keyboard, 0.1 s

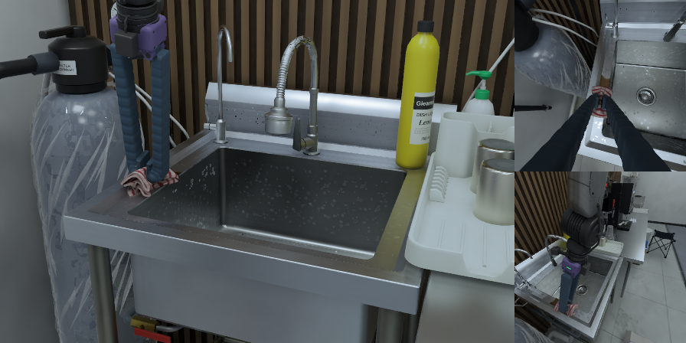R -209 394 1033, -6 95 32, 94 17 -31, 7. Camera 658, 0 36 93, 100 0 0

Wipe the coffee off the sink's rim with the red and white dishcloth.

> d3 f2 w11 x2
